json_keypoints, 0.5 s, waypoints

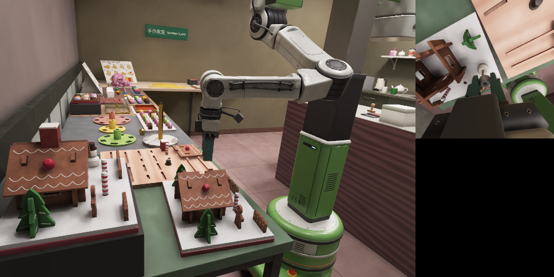R 621 195 103, 0 0 -100, -31 -95 0, 25. Base. Camera 927 888 404, -38 -87 -31, -92 38 7
{"arm": {"points": [621.7, 195.5, 223.2, 628.2, 216.5, 103.1, 614.5, 174.2, 103.2]}, "base": [0.0, 0.0, 0.000]}

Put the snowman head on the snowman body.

{"arm": {"points": [615.7, 204.3, 200.2, 623.5, 223.9, 80.1, 607.0, 184.3, 80.3]}}
